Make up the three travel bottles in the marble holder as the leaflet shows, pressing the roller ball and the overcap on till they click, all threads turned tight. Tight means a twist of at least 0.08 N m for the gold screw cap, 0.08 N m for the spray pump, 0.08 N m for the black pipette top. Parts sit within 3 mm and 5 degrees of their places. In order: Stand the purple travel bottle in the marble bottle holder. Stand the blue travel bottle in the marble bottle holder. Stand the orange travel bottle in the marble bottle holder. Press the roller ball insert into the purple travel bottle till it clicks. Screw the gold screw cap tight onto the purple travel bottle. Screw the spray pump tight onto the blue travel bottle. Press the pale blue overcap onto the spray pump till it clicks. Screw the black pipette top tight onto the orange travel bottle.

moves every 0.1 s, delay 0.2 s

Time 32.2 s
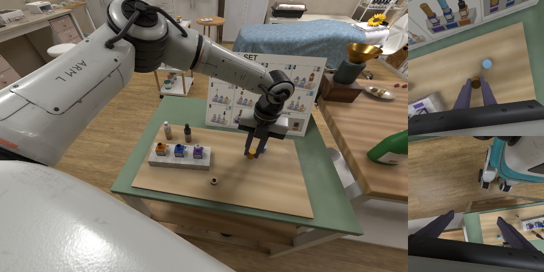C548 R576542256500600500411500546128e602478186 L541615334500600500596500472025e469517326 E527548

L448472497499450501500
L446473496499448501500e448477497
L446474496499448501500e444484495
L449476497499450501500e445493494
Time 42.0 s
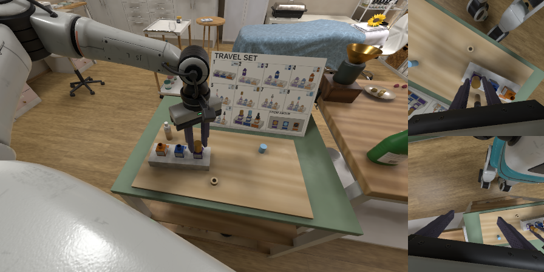C548 R576542256500600500411500546128e602478186 L496603332500600500418500443036e423518328 E527548

L500500500500443500500e501495499
L500500500500443500500
L500500500500443500500
L500500500500443500500e502495499
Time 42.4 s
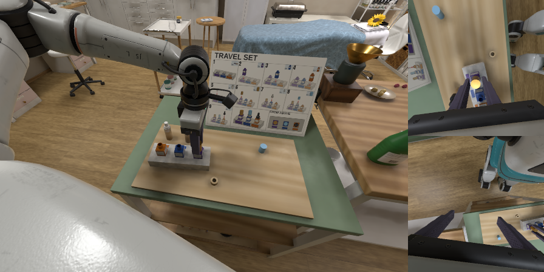C548 R576542256500600500411500546128e602478186 L496603332500600500490500400036e423516327 E527548

L500500500500443500500
L500500500500446500484
L500500500500463500500
hold
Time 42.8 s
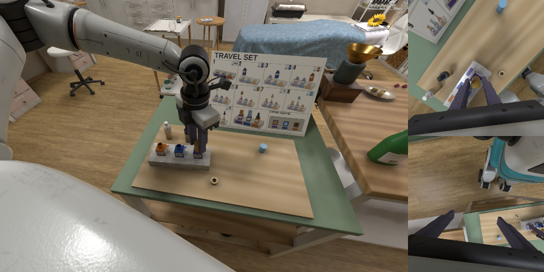C548 R576542256500600500411500546128e602478186 L496603332500600500569500428036e424514327 E527548

L500500500500517500500e501498500
L500500500500544500500
L500500500500555500500
L499500500500557500500
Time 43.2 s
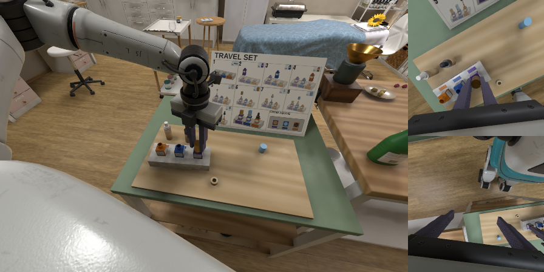C548 R576542256500600500411500546128e602478186 L496603332500600500583500444025e424513327 E527548

L500500500500557500500e498502500
L500500500500557500500
L500500500500557500500
L500500500500557500500
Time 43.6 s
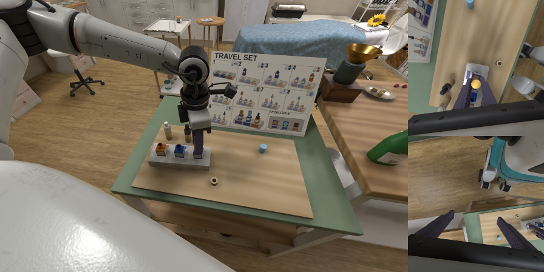C548 R576542256500600500411500546128e602478186 L496603332500600500513500401025e423515327 E527548

L500500500500557500500e500504501
L500500500500557500500
L500500500500557500500e498501500
L499500500500557500500
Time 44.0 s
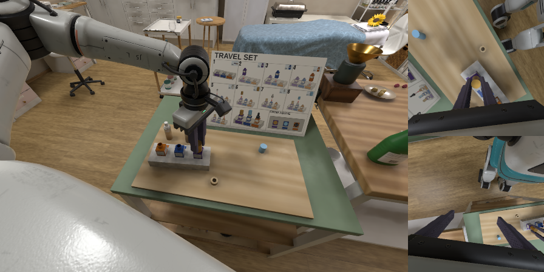C548 R576542256500600500411500546128e602478186 L496603332500600500433500425025e423518328 E527548

L500500500500557500500
L500500500500557501500
L500500500500557501500e502502501
L499500500500557500500
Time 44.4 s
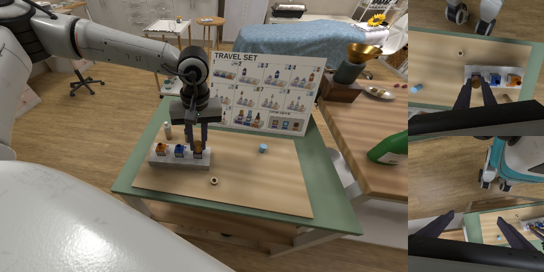C548 R576542256500600500411500546128e602478186 L496604332501600500400501502025e422519328 E527548

L499500500500557500500
L499500500500555501500e501502501
L500500500500538501500
L500500500500519500500
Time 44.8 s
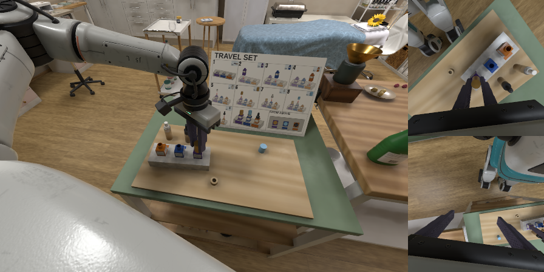C548 R576542256500600500411500546128e602478186 L496604332500600500436500577026e422521328 E527548

L500500500500508500500
hold
hold
L500500500500500500515
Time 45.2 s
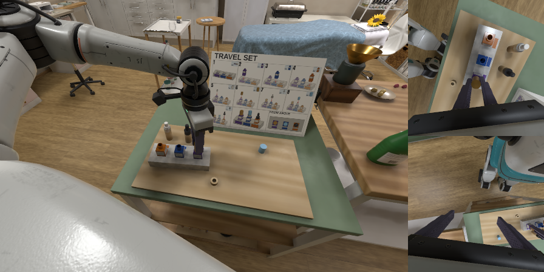C548 R576542256500600500411500546128e602478186 L496604332500600500468500595026e422522328 E527548

hold
hold
hold
hold
hold
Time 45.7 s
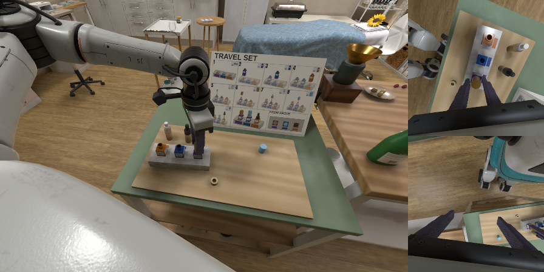C548 R576542256500600500411500546128e602478186 L496604332500600500468500595040e422522328 E527548

L500492500
L500485501500499500500
L498482502500493500500
L495483505500484500500
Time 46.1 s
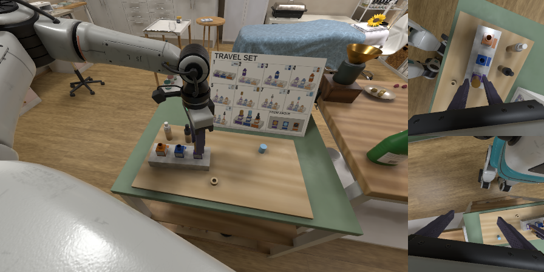C548 R576542256500600500411500546128e602478186 L496602332500600500468500595040e422521328 E527548

L490487509500470500500e489491494
L486493512500458500500
L484496514500452500500
L484498514500451500500
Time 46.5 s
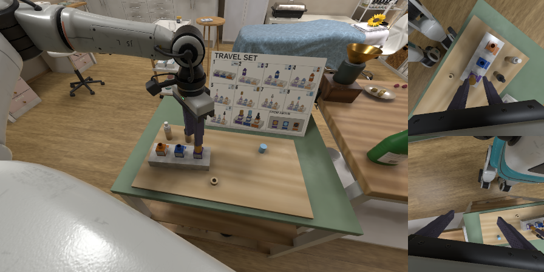C548 R576542256500600500411500546128e602478186 L492595335500600500438500579040e419518326 E527548

L484499514500452500500e489498495
L484499514500452501500e490497495
L485499514500452501500e490498495
L485500514500452500500e490500495
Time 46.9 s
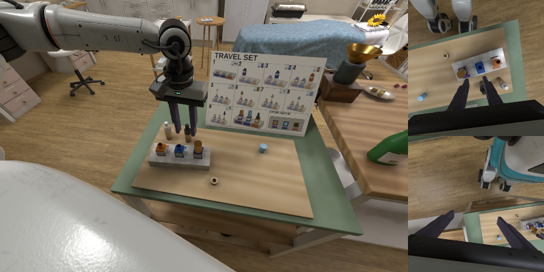C548 R576542256500600500411500546128e602478186 L485594341500600500401500517040e413518324 E527548

L484500514500452500500
L484499514500452500500
L484499514500452501500
L484499514500451501500e493500496
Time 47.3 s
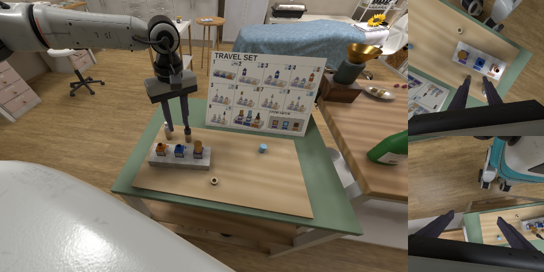C548 R576542256500600500411500546128e602478186 L479594347500600499415500447040e409517322 E527548

L485500514501452500500e493498495
L485500514501452500500e494499496
L484501514500452500500e495500497
L485504514500454500500
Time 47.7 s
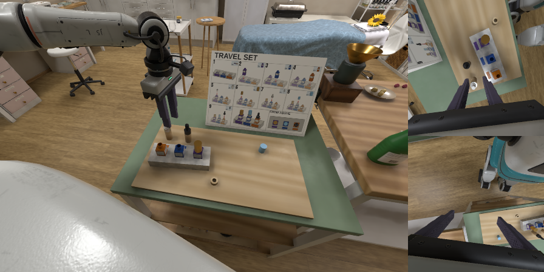C548 R576542256500600500411500546128e602478186 L472593354500600500473500404040e406517320 E527548

L488507510500464500500
L492509507500475501500
L496507504500487501500
hold
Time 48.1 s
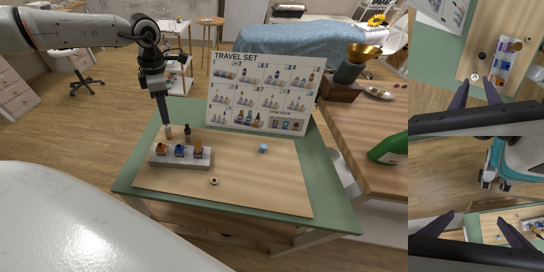C548 R576542256500600500411500546128e602478186 L466596359500600499533499406040e403518319 E527548

hold
hold
L501511499
L501523499
L500529499
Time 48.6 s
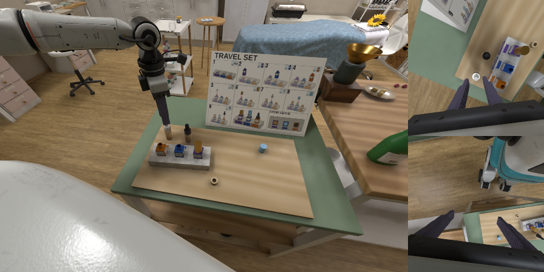C548 R576542256500600500411500546128e602478186 L465597360500600499540500408040e403519319 E527548

L500527500501500499460
L500517500
L500507500500500500500
hold
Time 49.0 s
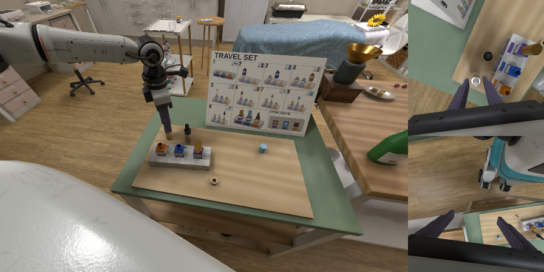C548 R576542256500600500411500546128e602478186 L466608359500600500540500408040e404523320 E527548

hold
hold
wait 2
L500491500
L500481500e498491497
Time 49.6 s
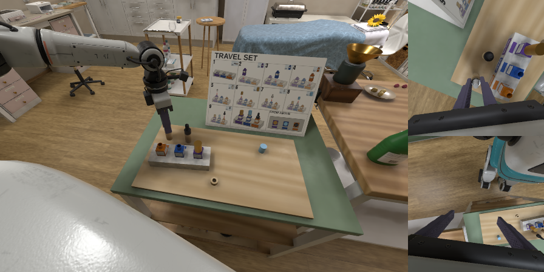C548 R576542256500600500411500546128e602478186 L466610359500600500540500408025e404523321 E527548

L500472500
L501468498500497500500
L504474493500481500500
L507482487500464500500
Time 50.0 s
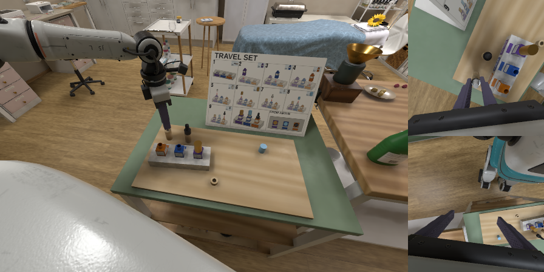C548 R576542256500600500411500546128e602478186 L466602359500600500540500408025e403520320 E527548

L509488484499455501500e502491499
L510491483499450500500e503490499
L510493482500448500500e502490498
L510494482500448500500
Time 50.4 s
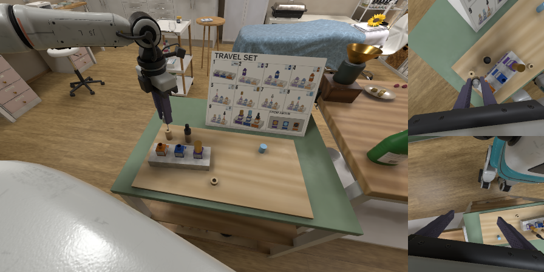C548 R576542256500600500411500546128e602478186 L468593354500600500576500435025e403517318 E527548

L511494482500449500500
L511494482500448500500
L510494482499448500500
L510495482499448500500e505489499
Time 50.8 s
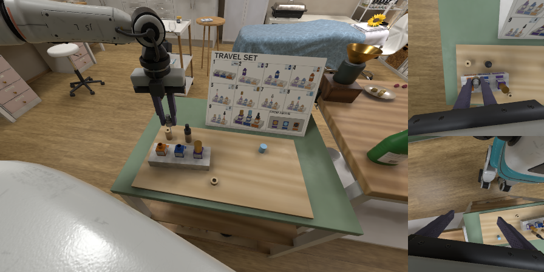C548 R576542256500600500411500546128e602478186 L473590347500600500600500508025e404513318 E527548

L510495482500448500500e506488499
L510496482500450500500e506489499
L508499485500457500500e506491500
L506502489499468500500
